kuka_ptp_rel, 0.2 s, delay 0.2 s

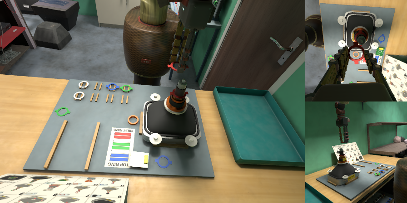R joints -15 13 22 85 0 61 -88, 607 151 1114, -1 -1 -100, 97 23 -1, 42. Torso joints 254. Base. Camera 1040 96 1400, -66 -1 -75, -13 99 10

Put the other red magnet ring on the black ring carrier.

PTP_REL {A1 -0.45, A2 1.06, A3 0.88, A4 0.04, A5 0.01, A6 -2.00, A7 0.13}
GRIP(34.4)
